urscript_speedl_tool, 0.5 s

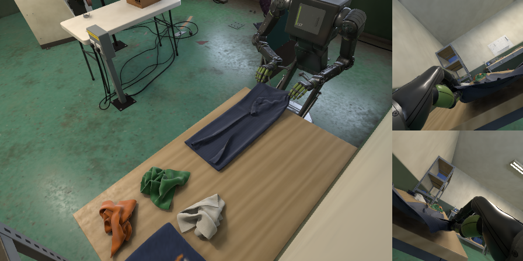R 372 974 1240, -52 52 -68, -39 -85 -35, 0, tips 15 39 125, 21 53 126, 4 53 127, -12 47 122, -28 49 109. L 516 970 1088, -72 52 -47, 39 85 35, 0, tips 17 -47 121, 21 -58 125, 4 -55 125, -13 -52 122, -28 -54 109. Base. Camera 1849, -3 76 65, 100 5 0

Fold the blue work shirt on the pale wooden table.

speedl(in_tool([0.010, 0.145, -0.055, 0.50, -0.01, 0.08]), a=5) # right
rq_move(255) # right
set_thumb([0.000, 0.000, 0.000]) # right
set_index([0.000, 0.000, 0.000]) # right
set_middle([0.000, 0.000, 0.000]) # right
set_ring([0.000, 0.000, 0.000]) # right
set_little([0.000, 0.000, 0.000]) # right
speedl(in_tool([0.006, -0.143, -0.055, -0.50, 0.00, -0.07]), a=5) # left
rq_move(255) # left
set_thumb([0.000, 0.000, 0.000]) # left
set_index([-0.001, 0.002, -0.001]) # left
set_middle([0.000, 0.000, 0.000]) # left
set_ring([0.000, 0.000, 0.000]) # left
set_little([0.000, 0.000, 0.000]) # left
set_base([0.000, 0.000, 0.000])
